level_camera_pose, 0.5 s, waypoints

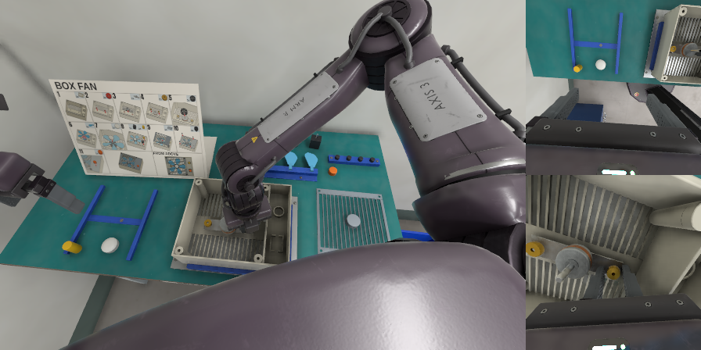R -37 610 214, 0 100 0, 95 0 31, 28. L -380 353 166, 0 100 1, 99 0 -11, 110. Base. Camera 651, 0 85 53, 100 0 0
R491652304500600500595500531028 L405588292500600501599500489110 B500500500

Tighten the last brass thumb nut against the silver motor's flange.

R491652303500600500514500599028
